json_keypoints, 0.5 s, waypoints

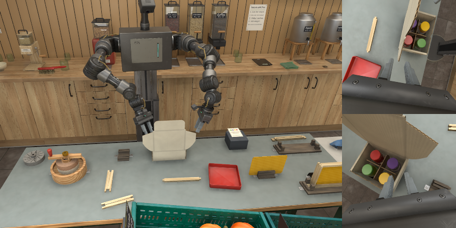R 576 -41 1012, 47 30 -83, 55 -83 1, 30. L 685 230 1090, -2 -34 -94, -100 7 0, 30. Base. Camera 1854 -140 1910, -84 15 -51, 17 98 1
{"right": {"points": [519.5, -77.1, 1111.8, 562.0, -20.0, 1012.0, 589.5, -61.4, 1012.4]}, "left": {"points": [687.9, 270.9, 1202.2, 659.8, 231.4, 1089.6, 710.1, 227.8, 1089.6]}, "base": [0.0, 0.0, 0.000]}

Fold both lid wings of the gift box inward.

{"right": {"points": [595.8, -177.8, 1147.3, 597.2, -104.2, 1049.3, 643.8, -121.7, 1049.5]}, "left": {"points": [687.9, 270.8, 1202.3, 659.9, 231.4, 1089.6, 710.1, 227.7, 1089.7]}}
